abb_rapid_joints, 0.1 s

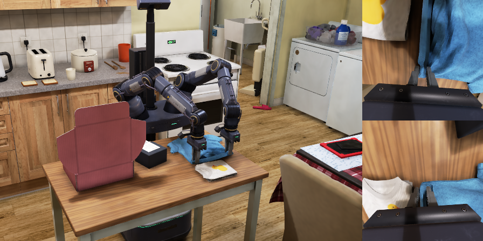R joints -15 67 -2 57 -20 64 115, 615 -54 28, 0 0 -100, -100 0 0, 19. L joints -2 61 7 62 -30 63 -69, 616 147 29, 0 0 -100, -100 0 0, 18. Torso joints 537. Base. Camera 2046 -980 943, -80 47 -38, 49 87 3
T_ROB_R: MoveAbsJ [-15.4,66.5,-1.9,56.7,-20.1,63.6,114.7], vmax, fine, tool0;
T_ROB_R: g_MoveTo 19.0;
T_ROB_L: MoveAbsJ [-2.4,60.8,7.0,62.4,-29.7,62.7,-69.0], vmax, fine, tool0;
T_ROB_L: g_MoveTo 18.5;
Set_torso [537.0];
Set_base [0.0,0.0,0.0];

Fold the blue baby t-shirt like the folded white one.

T_ROB_R: MoveAbsJ [-15.5,66.3,-1.8,56.6,-20.1,64.0,114.4], vmax, fine, tool0;
T_ROB_L: MoveAbsJ [-2.6,60.6,7.0,62.2,-29.6,63.1,-68.8], vmax, fine, tool0;
